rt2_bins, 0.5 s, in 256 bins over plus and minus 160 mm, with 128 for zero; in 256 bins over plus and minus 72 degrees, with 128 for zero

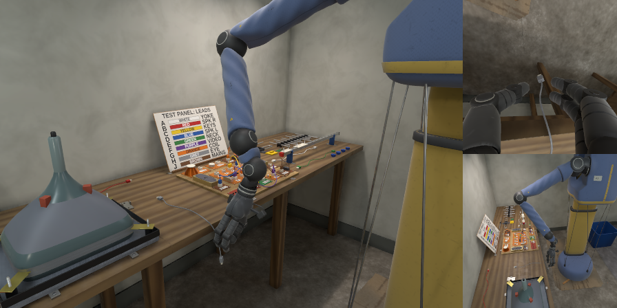R 444 -470 673, 27 -16 -95, 92 33 21, 39, tips 0 -32 177, 15 30 178, -15 30 178. Base. Camera 960 194 1232, -60 -75 -29, -78 62 0

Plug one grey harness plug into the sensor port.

0 135 123 111 131 127 126 189 128 128 128 128 128 128 128 128 128 128 128 128
